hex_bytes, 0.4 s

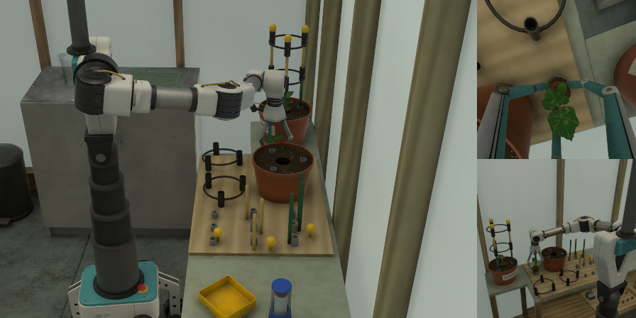R 135 1205 2007, 0 100 0, 77 0 64, 45, tips 0 -26 199, 27 16 199, -26 15 199. Base. Camera 2074, 0 52 85, 100 0 0

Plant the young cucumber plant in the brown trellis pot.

803806777800800800D368008008008008008007FC80D80A800800800
